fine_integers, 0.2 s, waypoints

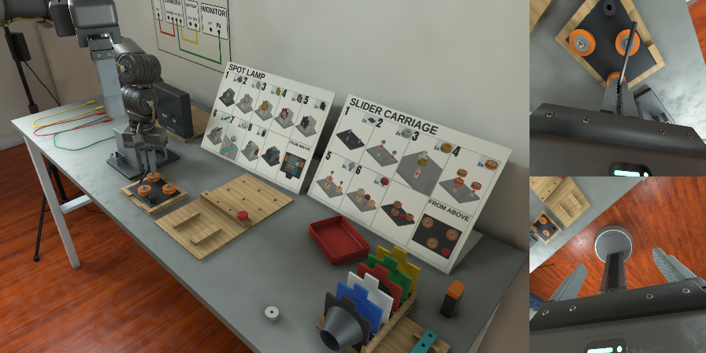R 360 -141 476, 0 0 -100, 0 -100 0, 110. L 434 333 60, -1 0 -100, -87 50 1, 6. Base. Camera 346 -700 680, 33 77 -55, 92 -40 0
36042,-14080,47626,-31408,-5,8,11000,43439,33297,5999,15686,-27156,-64,554,0,0,0

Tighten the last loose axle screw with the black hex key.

36038,-14075,47624,-31409,-6,7,11000,43461,33312,5979,15952,-27002,-60,1945,-5,2,1
